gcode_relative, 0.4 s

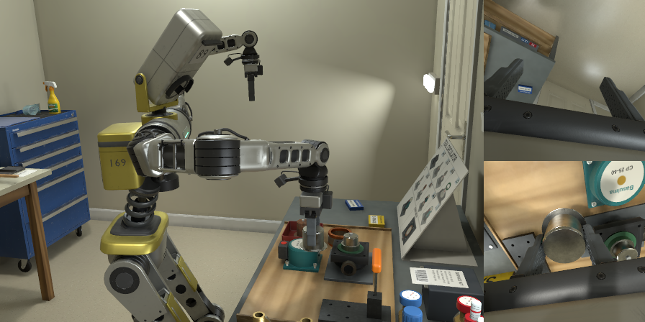R 440 -264 140, 0 0 -100, 28 96 0, 52. L 311 448 404, 0 0 -100, 0 100 0, 110. Base. Camera 288 -1325 615, -1 97 -25, 100 0 -4

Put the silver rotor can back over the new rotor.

T1 G91 G1 X64.4 Y43.6 Z17.2 A0.0 B0.0 C0.0 S41.8
